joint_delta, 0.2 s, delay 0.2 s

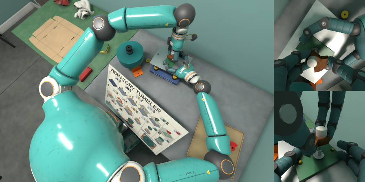R joints 91 59 -59 93 -48 25 -152, 618 18 124, 28 93 -26, 96 -25 13, 70, tips 0 -44 146, 12 43 147, -12 43 147. L joints 138 33 -91 54 -67 93 -81, 611 14 162, 1 0 -100, -65 -76 -1, 28, tips 0 22 144, 12 -24 147, -12 -21 146. Torso joints 354. Base. Camera 247 -178 728, 16 31 -94, 72 -69 -10

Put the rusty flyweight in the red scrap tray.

R504505499506492501508501t500500500i500500499m500498500 L513494505478504521490485t500459475i500537481m500532484 B500500500
